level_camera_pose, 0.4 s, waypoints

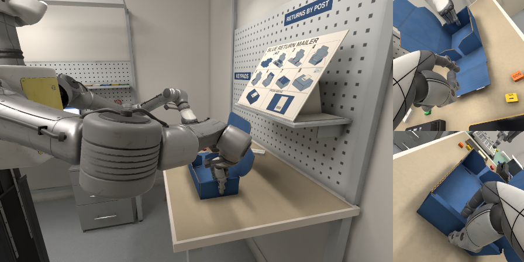R 74 392 626, 9 100 2, -29 0 96, 0, tips 16 38 135, 18 61 132, 7 49 62, -11 46 61. L -42 323 1014, 9 100 2, -48 2 88, 0, tips 27 -84 103, 31 -118 131, 5 -43 69, -11 -41 63. Base. Camera 425, -1 28 96, 100 2 0
R519598406509600502471500596000t500500500i500500500m500500500r500500500 L489581504509600502452502588000t500500500i500500500m500500500r500500500 B500500500

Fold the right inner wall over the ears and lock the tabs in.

R518602406508600502471500596002t501500499i500503501m500500501r500500501 L490581504508600502452502588000t500499499i500499500
